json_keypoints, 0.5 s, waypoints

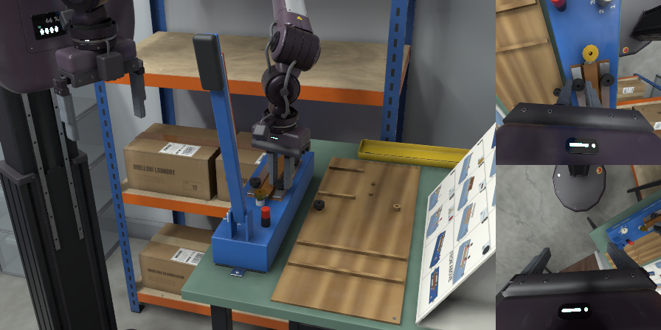R 267 -32 325, 0 0 -100, 0 100 0, 110. L 308 319 89, 0 0 -100, -97 -23 0, 24. Base. Camera 1037 -448 676, -65 60 -46, 69 72 -3
{"right": {"points": [267.7, -32.1, 444.6, 267.4, -97.4, 324.8, 267.4, 32.6, 324.4]}, "left": {"points": [308.7, 319.0, 209.4, 287.0, 313.6, 89.5, 329.6, 323.9, 89.3]}, "base": [0.0, 0.0, 0.000]}

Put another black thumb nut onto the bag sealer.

{"right": {"points": [267.9, -31.9, 444.7, 267.5, -97.3, 324.9, 267.5, 32.7, 324.5]}, "left": {"points": [309.0, 319.4, 208.4, 279.0, 320.6, 88.5, 337.7, 317.4, 88.2]}, "base": [0.0, -0.1, 0.000]}
